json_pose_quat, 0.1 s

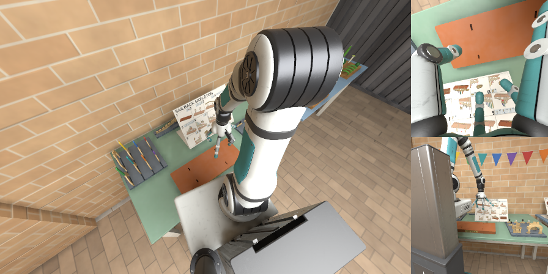R 382 -102 230, -1 -1 -100, 83 56 -1, 90, tips 0 -59 147, 112 -37 130, 30 41 147, -30 41 147, -112 -37 130. Base. Camera 6 157 913, 51 -23 -83, -41 -91 0
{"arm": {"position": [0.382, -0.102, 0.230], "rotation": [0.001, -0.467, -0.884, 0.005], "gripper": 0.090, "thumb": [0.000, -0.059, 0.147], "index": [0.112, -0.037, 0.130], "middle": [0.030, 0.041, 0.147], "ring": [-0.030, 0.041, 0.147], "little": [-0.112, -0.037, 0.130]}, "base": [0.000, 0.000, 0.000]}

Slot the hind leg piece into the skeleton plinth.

{"arm": {"position": [0.407, -0.038, 0.229], "rotation": [0.002, -0.553, -0.833, -0.001], "gripper": 0.071, "thumb": [0.000, -0.050, 0.147], "index": [0.113, -0.037, 0.129], "middle": [0.023, 0.031, 0.147], "ring": [-0.023, 0.031, 0.147], "little": [-0.113, -0.037, 0.129]}}
